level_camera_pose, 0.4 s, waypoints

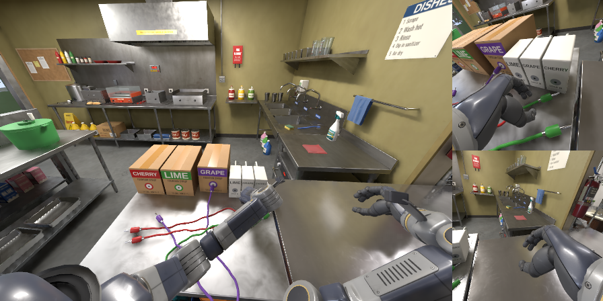R 405 365 322, -20 80 57, 64 -33 69, 30, tips 15 24 124, 23 69 126, 6 69 125, -10 40 66, -21 39 60. L 130 562 505, 24 94 25, 63 4 -77, 30, tips 15 -26 123, 23 -70 125, 6 -72 124, -10 -41 65, -21 -39 59. Base. Camera 639, 0 49 87, 100 0 0
R601591331480580557564467569030t500500500i500500500m500500500r500500500l500500500 L532641376524594525563504423030t500500500i500500500m500500500r500500500l500500500 B500500500

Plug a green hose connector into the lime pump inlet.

Ri501500500 L533645379525594525562505421001t501485496i500509498m500509498r500500499l500500499
